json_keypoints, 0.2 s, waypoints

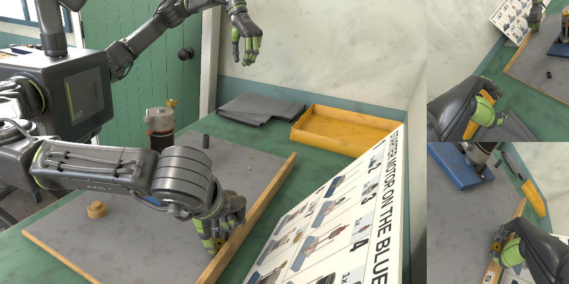R 603 -346 29, 18 -2 -98, 8 100 -1, 17, tips 16 30 124, 23 61 125, 6 64 126, -10 40 60, -21 40 54. L 529 210 239, 0 0 -100, -76 65 0, 33, tips 15 -23 125, 24 -70 125, 6 -71 125, -10 -40 66, -22 -39 59. Base. Camera 678 -728 427, -21 87 -46, 96 26 5
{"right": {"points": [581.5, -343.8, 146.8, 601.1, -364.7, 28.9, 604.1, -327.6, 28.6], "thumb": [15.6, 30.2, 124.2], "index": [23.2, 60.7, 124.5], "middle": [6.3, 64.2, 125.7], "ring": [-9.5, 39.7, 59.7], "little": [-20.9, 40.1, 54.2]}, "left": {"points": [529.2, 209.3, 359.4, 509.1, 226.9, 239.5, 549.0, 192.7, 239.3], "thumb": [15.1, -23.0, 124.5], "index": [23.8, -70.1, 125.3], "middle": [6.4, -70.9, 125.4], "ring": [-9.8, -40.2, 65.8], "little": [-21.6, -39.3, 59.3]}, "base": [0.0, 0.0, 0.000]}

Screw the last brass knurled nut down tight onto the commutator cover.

{"right": {"points": [581.4, -343.8, 149.1, 601.7, -357.4, 31.1, 603.5, -335.1, 31.0], "thumb": [15.8, 37.9, 122.6], "index": [23.1, 59.4, 124.3], "middle": [6.0, 57.8, 122.8], "ring": [-9.6, 39.8, 58.4], "little": [-20.7, 40.2, 53.2]}, "left": {"points": [529.2, 209.2, 359.4, 509.2, 226.8, 239.5, 549.0, 192.8, 239.3], "thumb": [15.2, -23.1, 124.5], "index": [23.6, -70.4, 125.3], "middle": [6.4, -71.2, 125.7], "ring": [-9.8, -40.8, 64.9], "little": [-21.2, -39.4, 58.5]}}
